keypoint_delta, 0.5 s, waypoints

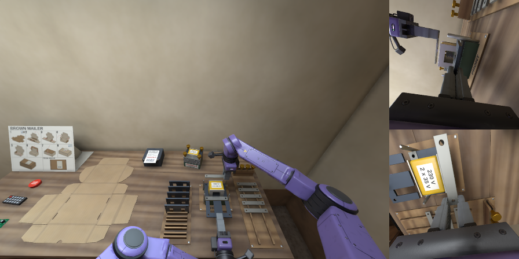R 165 588 447, 0 100 0, 0 0 100, 19. L 110 654 275, 1 7 100, 0 100 -7, 6. Base. Camera 1565, 0 56 83, 100 0 0

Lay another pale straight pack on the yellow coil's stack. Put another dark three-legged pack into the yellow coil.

R501522500499500519499499481 L500510516501486502501497500 B500500500
